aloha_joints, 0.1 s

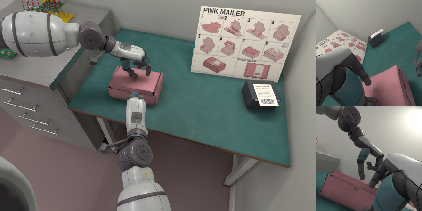R joints -10 28 -13 124 -27 -19 59, 533 -181 86, 67 24 -70, 72 -1 69, 32, tips 22 22 153, 22 93 154, 9 54 93. L joints 78 24 -90 86 83 -29 -18, 685 -168 111, 7 -24 -97, -28 93 -25, 18, tips 22 -31 153, 23 -84 155, 9 -54 93. Torso joints 549. Base. Camera 103 -372 740, 56 12 -82, 21 -98 0
[1.369, 0.416, -1.564, 1.506, 1.456, -0.514, -0.310, 0.15, 0.022, -0.031, 0.153, 0.023, -0.084, 0.155, 0.009, -0.054, 0.093, -0.176, 0.496, -0.220, 2.165, -0.476, -0.333, 1.028, 0.27, 0.022, 0.022, 0.153, 0.022, 0.093, 0.154, 0.009, 0.054, 0.093, 0.549, 0.000, 0.000, 0.000]

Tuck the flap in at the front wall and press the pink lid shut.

[1.358, 0.416, -1.571, 1.504, 1.447, -0.501, -0.310, 0.16, 0.022, -0.030, 0.153, 0.022, -0.084, 0.154, 0.009, -0.054, 0.093, -0.237, 0.539, -0.121, 2.184, -0.454, -0.283, 1.050, 0.16, 0.022, 0.030, 0.153, 0.022, 0.086, 0.154, 0.008, 0.054, 0.093, 0.549, 0.000, 0.000, 0.000]
